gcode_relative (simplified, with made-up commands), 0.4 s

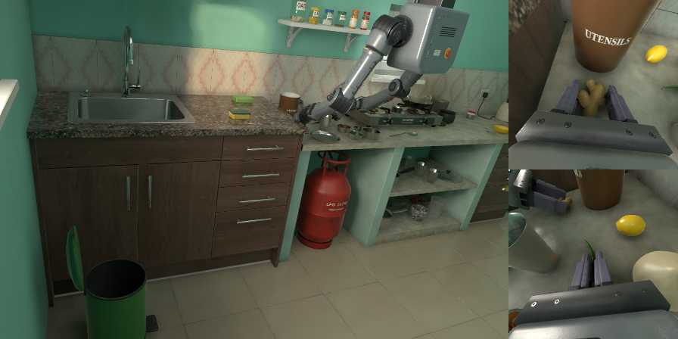R 553 -84 824, 35 74 -57, 90 -43 0, 11. L 576 133 823, 78 -26 -57, -32 -95 0, 51. Base. Camera -931 1722 1481, 68 -60 -41, -61 -78 13

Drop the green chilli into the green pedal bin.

T1 G91 G1 X6.8 Y-15.5 Z61.9 A-5.5 B-1.2 C-3.4 S9.1
T2 G91 G1 X-18.9 Y6.5 Z52.8 A0.1 B1.5 C1.0 S47.7
